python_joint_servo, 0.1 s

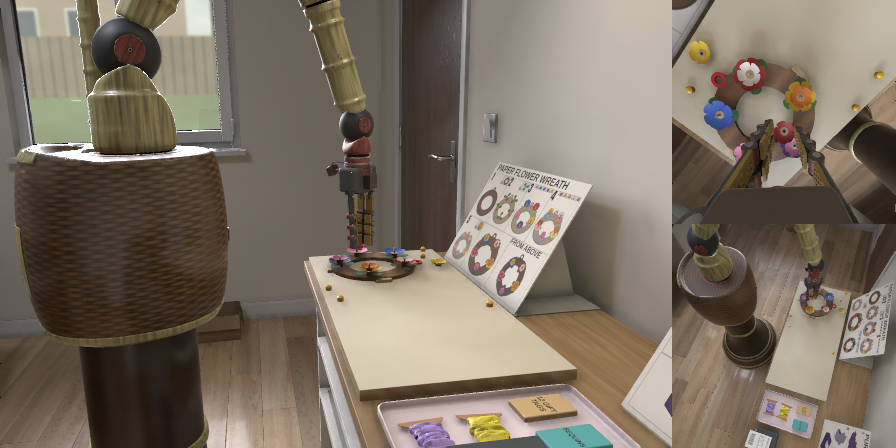R joints -2 28 45 89 -2 18 65, 533 15 102, 0 -1 -100, -87 -49 0, 32. Torso joints 406. Base. Camera -34 -1180 445, 38 90 -22, 92 -39 -2
arm.servo_j([-0.035, 0.483, 0.785, 1.559, -0.035, 0.307, 1.132])
arm.gripper.move(0.032)
torso.move(0.406)
base.move(0.000, 0.000, 0.000)

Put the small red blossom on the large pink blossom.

arm.servo_j([-0.128, 0.523, 0.759, 1.505, -0.007, 0.341, 1.146])
